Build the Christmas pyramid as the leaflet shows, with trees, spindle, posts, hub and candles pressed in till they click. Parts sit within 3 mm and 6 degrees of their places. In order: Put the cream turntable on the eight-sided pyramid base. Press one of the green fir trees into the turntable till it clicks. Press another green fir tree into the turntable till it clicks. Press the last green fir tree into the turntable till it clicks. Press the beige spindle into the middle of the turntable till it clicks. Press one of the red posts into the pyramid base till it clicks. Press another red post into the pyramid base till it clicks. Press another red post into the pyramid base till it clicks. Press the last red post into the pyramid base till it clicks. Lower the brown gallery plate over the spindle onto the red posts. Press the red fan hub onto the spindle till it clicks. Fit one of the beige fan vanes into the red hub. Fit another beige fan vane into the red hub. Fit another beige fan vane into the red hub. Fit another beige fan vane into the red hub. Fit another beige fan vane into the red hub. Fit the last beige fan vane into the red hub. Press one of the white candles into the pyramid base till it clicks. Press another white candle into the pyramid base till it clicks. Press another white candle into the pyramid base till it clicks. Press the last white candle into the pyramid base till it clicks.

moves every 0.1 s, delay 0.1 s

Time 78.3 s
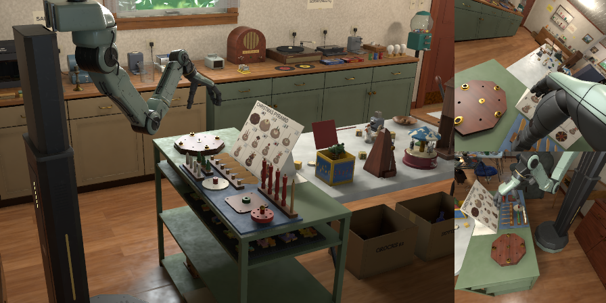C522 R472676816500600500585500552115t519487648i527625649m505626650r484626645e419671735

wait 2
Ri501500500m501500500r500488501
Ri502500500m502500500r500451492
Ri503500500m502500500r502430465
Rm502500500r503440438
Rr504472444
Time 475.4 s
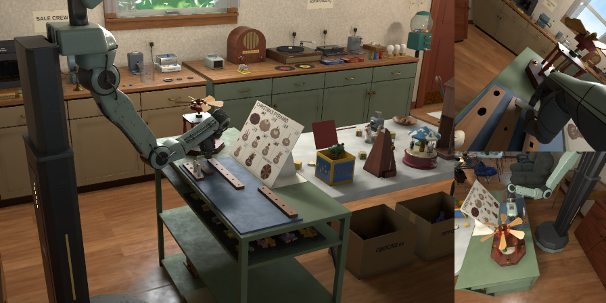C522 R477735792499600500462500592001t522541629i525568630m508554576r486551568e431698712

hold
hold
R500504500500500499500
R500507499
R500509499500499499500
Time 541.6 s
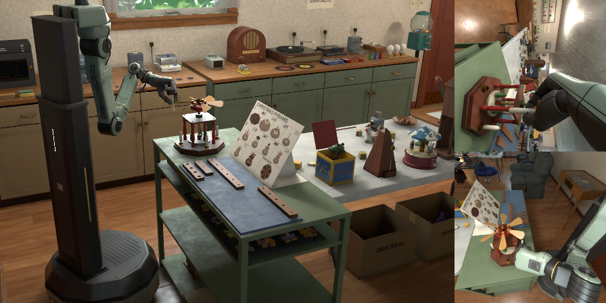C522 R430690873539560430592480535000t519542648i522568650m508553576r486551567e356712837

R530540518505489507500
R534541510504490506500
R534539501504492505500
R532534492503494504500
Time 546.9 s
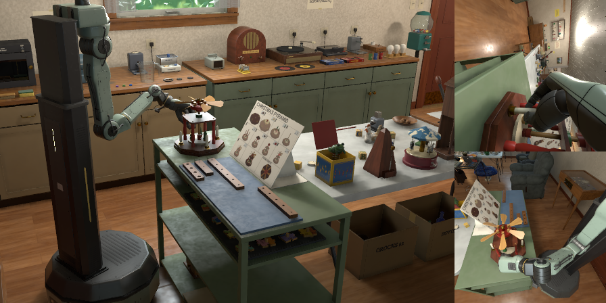C522 R455725876544570444585488551000t518543647i523568650m508554575r486552567e354713827

R501501500
hold
Rt504523492i503476490
R500501499500500501500t501507498i501493498
Rt500499500i499500500
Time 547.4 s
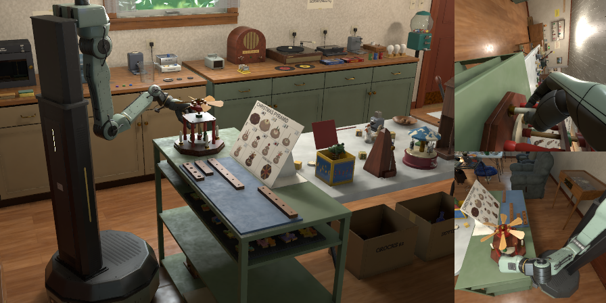C522 R454725876544570444585488551000t518543648i524569650m508554575r486552567e354713827

Ri498500500
Rt500499500i499500500
Ri500501500
Rt500497500i499503499
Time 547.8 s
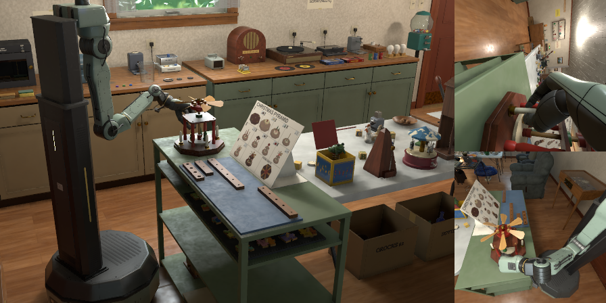C522 R454725876543570444585489551002t517541648i523571651m508554575r486552567e354713827

R501500500t501494500i499507499m500499505r500498504
Rt502493500i498507499m500499507r500498506
Rt501496501i498504500m500500507r500499506
R499500501t501499501m500500505r500499507
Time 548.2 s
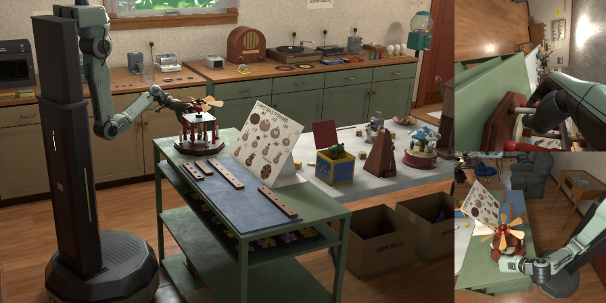C522 R455725876543571444585489551010t518536648i522577650m508553580r487550571e354713827

R496498505r500499506
R491496511t500497500i499503500m500500503r500498505
R485492520500498500500t500493500i499506500m500500503
R481487527500496500500t500490500i499509500
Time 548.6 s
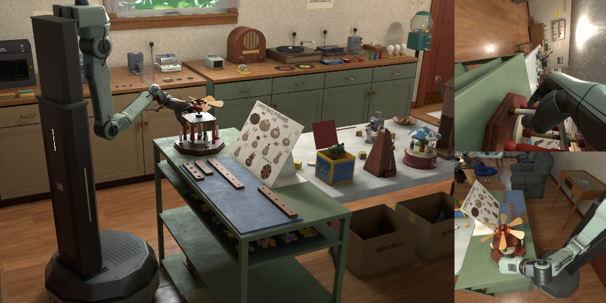C522 R453725878543571444585489551012t519534649i521579650m508553585r487549578e355713827

R478479530499494500500t500489500i499510500m500500502
R478472531498492501500t501489500i500511500m500500502
R481472530498496502500t501489500i500511500
R485477526498501502500t500489500i500511500m500499502
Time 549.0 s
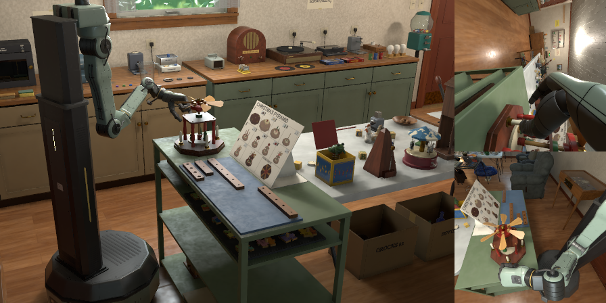C522 R444716891548570447580489559031t519522649i520590650m508553588r487548579e356712832

R490488520499506502500t500492500
R494499515501508501500
R496507509502506499500
R498509503
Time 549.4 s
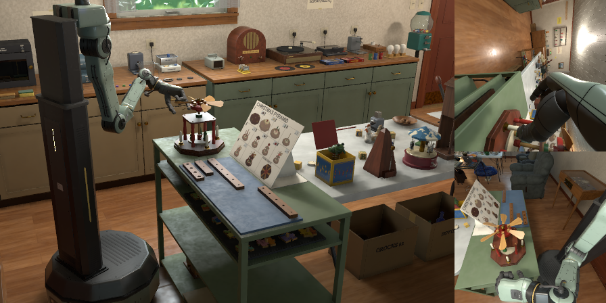C522 R438710900544570444584491554046t519511649i519601650m508552590r487548579e360710844

R499506500
R500502499501500500500
R500501500
hold
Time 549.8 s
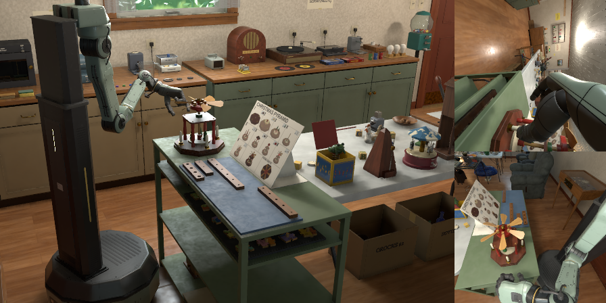C522 R438713901543570444585489552047t519511649i519601650m508552590r487548579e360710843

hold
hold
hold
hold
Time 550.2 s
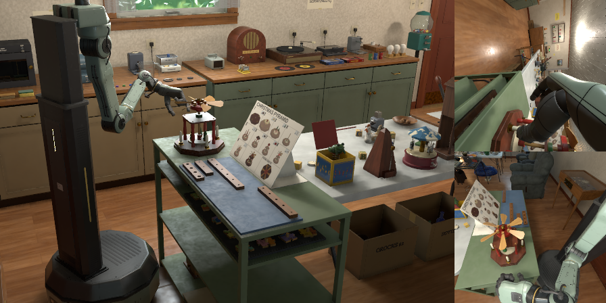C522 R438713901543571444585489552047t519511649i519601650m508552590r487548579e360710843

hold
hold
hold
hold
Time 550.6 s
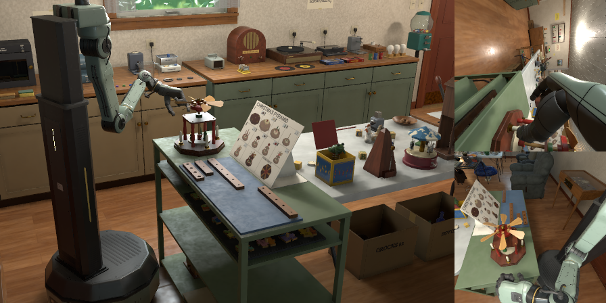C522 R438713901543571444585489552047t519511649i519601650m508552590r487548579e360710843

done
